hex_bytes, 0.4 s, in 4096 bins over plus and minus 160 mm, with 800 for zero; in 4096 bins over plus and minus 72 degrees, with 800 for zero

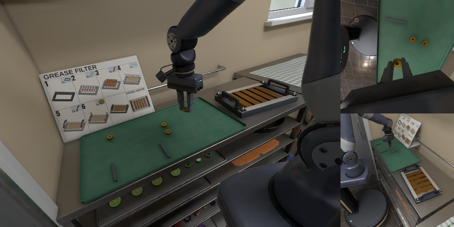R 27 283 493, 0 100 0, -79 0 61, 24. Base. Camera 417, -5 52 85, 99 10 0

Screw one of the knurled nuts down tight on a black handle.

3D15988037FD80375CE45800800800
